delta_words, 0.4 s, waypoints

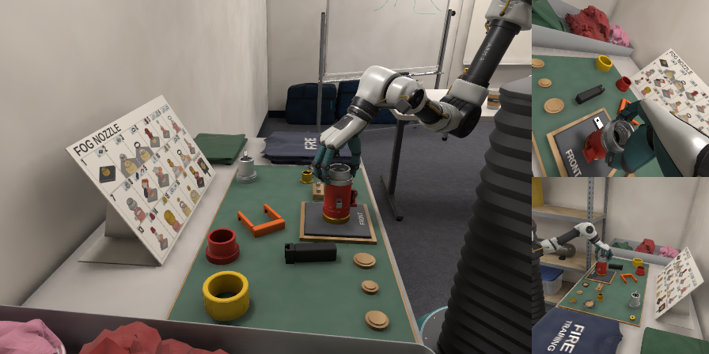R 161 348 760, 1 100 -1, -92 0 -39, 55, tips 16 11 125, 24 80 125, 6 81 125, -9 40 60, -21 40 54. Base. Camera 490, -1 42 91, 100 2 0

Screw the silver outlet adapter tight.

R left 1 down 1 away 2 tipaway 1 cw 48 close 14t501515498i499491499m500491498r500501497l500501497 B500500500
